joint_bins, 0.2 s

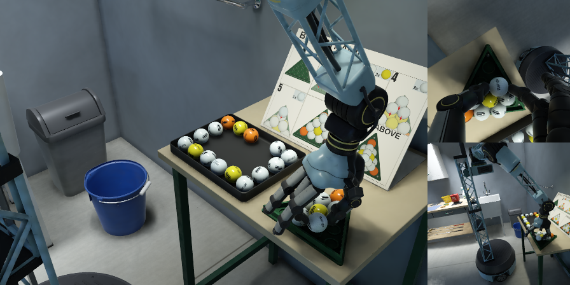R joints 87 93 35 76 -69 44 -156, 343 -587 57, -10 10 -99, -69 71 15, 37, tips 0 -31 176, 30 95 176, 0 29 178, -30 100 174. Torso joints 917. Camera -353 -852 736, 66 51 -56, 59 -80 -3

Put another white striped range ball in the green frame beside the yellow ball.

128 131 128 125 126 128 128 37 128 123 129 128 128 128 128 135 130 128 128 128 129
